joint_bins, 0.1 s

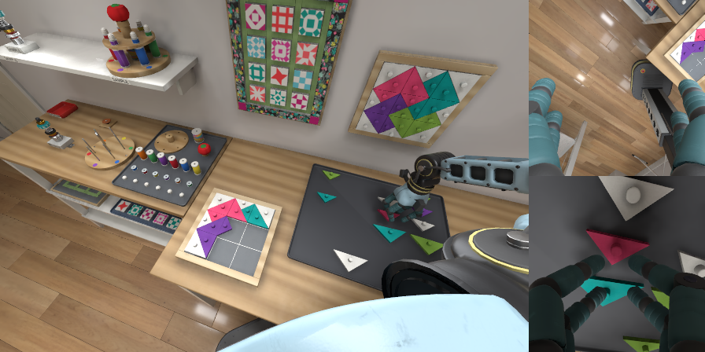R joints 51 95 -93 90 -84 53 -73, 275 -556 53, -9 4 -99, -42 -91 0, 21, tips 19 -19 131, 19 19 131, -19 19 131, -19 -19 131. L joints 149 46 -131 64 -58 112 -80, 472 390 553, 0 0 -100, 0 -100 0, 112, tips 19 66 131, 19 -66 131, -19 -66 131, -19 66 131. Torso joints 813. Base. Head -21 52. Camera 123 -28 686, 57 -22 -79, -36 -93 0

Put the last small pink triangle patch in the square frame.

126 124 126 124 129 125 128 48 128 128 128 128 128 128 128 128 128 128 128 128 128 128 128 128 128 128 128 255 128 128 128 128 128 128 128 128 128 128 128 128 128 128 128 128 128 128
